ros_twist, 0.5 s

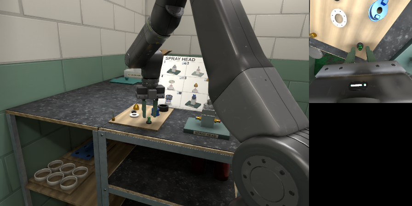R 595 128 959, 0 0 -100, 8 -100 0, 32. Base. Camera -134 236 1237, 94 -16 -30, -16 -99 3

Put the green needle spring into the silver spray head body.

twist: {linear: {x: -0.001, y: 0.001, z: -0.015}, angular: {x: 0.00, y: 0.00, z: 0.00}}
gripper: {position: 0.009}
cmd_vel: {linear: {x: 0.000, y: 0.000}, angular: {z: 0.000}}
